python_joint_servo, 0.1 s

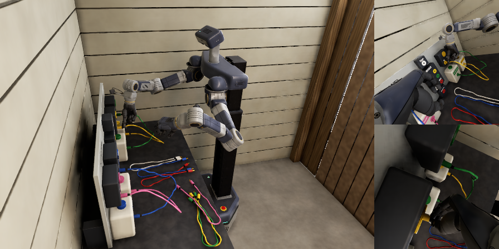R joints -14 82 -52 45 54 -97 154, 593 136 231, 27 69 -68, -10 -68 -73, 0, tips 13 38 125, 24 53 126, 6 51 125, -10 43 56, -22 42 51. L joints 85 73 -45 80 111 -98 -37, 406 428 335, 13 -33 -94, -76 58 -31, 23, tips 15 -28 124, 24 -66 125, 6 -66 125, -9 -40 66, -21 -39 59. Torso joints 598. Base. Camera 580 1482 1014, -22 -83 -51, -97 25 2
right.servo_j([-0.251, 1.424, -0.902, 0.777, 0.938, -1.696, 2.697])
right.gripper.move(0.000)
right.move_thumb(0.013, 0.038, 0.125)
right.move_index(0.024, 0.053, 0.126)
right.move_middle(0.006, 0.051, 0.125)
right.move_ring(-0.010, 0.043, 0.056)
right.move_little(-0.022, 0.042, 0.051)
left.servo_j([1.491, 1.280, -0.781, 1.389, 1.939, -1.711, -0.643])
left.gripper.move(0.023)
left.move_thumb(0.015, -0.028, 0.124)
left.move_index(0.024, -0.066, 0.125)
left.move_middle(0.006, -0.066, 0.125)
left.move_ring(-0.009, -0.040, 0.066)
left.move_little(-0.021, -0.039, 0.059)
torso.move(0.598)
base.move(0.000, 0.000, 0.000)

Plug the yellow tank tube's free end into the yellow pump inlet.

right.servo_j([-0.245, 1.418, -0.897, 0.802, 0.934, -1.710, 2.708])
right.move_thumb(0.020, 0.073, 0.107)
right.move_index(0.019, 0.036, 0.118)
right.move_middle(0.005, 0.037, 0.116)
right.move_ring(-0.010, 0.042, 0.058)
right.move_little(-0.022, 0.042, 0.052)
left.servo_j([1.492, 1.279, -0.781, 1.391, 1.940, -1.712, -0.642])
left.move_index(0.024, -0.065, 0.125)
left.move_ring(-0.010, -0.040, 0.065)
